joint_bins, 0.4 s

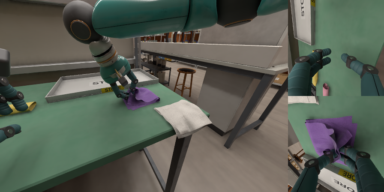R joints 83 33 -76 86 58 -102 -25, 527 -146 32, 24 -44 -86, 0 89 -46, 0, tips 0 -4 146, 12 9 147, -12 8 147. L joints 86 57 -84 138 -138 84 -72, 417 109 88, 61 -6 -79, -79 -6 -61, 22, tips 0 20 145, 12 -19 146, -12 -19 146. Torso joints 483. Base. Head -26 29. Camera 190 -40 206, 79 -38 -48, -44 -90 0

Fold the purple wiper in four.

133 120 119 120 128 122 129 0 128 128 128 128 128 128 128 128 128 128 128 128 128 128 128 128 46 128 128 128 128 128 128 128 128 128 128 128 128 128 128 128
